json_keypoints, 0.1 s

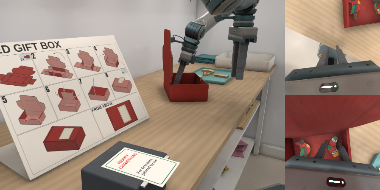R 621 -54 21, 28 6 -96, 19 -98 0, 43. L 349 104 127, 0 0 -100, 44 -90 0, 30. Base. Camera 299 1039 315, 39 -87 -29, -91 -41 0
{"right": {"points": [586.7, -60.6, 136.4, 614.7, -22.9, 21.6, 626.8, -84.3, 21.4]}, "left": {"points": [348.9, 103.8, 247.0, 360.2, 81.1, 127.1, 338.2, 126.1, 127.0]}, "base": [0.0, 0.0, 0.000]}

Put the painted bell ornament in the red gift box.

{"right": {"points": [587.6, -62.6, 193.4, 615.7, -24.8, 78.7, 627.8, -86.3, 78.5]}, "left": {"points": [348.7, 103.6, 247.1, 360.1, 81.1, 127.2, 338.2, 126.1, 127.1]}, "base": [-0.1, -0.1, 0.000]}
